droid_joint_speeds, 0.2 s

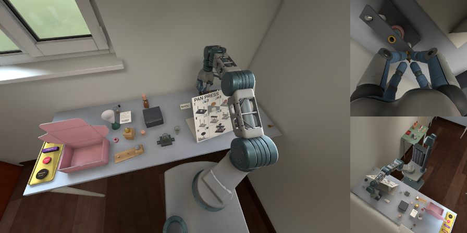R joints 57 -61 56 46 -1 78 -95, 672 -107 937, 0 0 -100, -16 99 0, 17, tips 0 -18 158, 18 0 157, 0 18 157, -18 0 158. Torso joints 593. Base. Head -6 54. Camera 12 156 1555, 58 -6 -81, -10 -100 0

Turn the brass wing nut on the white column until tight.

[0.05, -0.06, 0.07, 0.06, 0.02, -0.14, -0.12, 0.89, 0.000, 0.000, 0.000, 0.000, 0.000, 0.000, 0.000, 0.000, 0.000, 0.000, 0.000, 0.000, -0.002, 0.000, 0.000, 0.00, 0.00, 0.00]
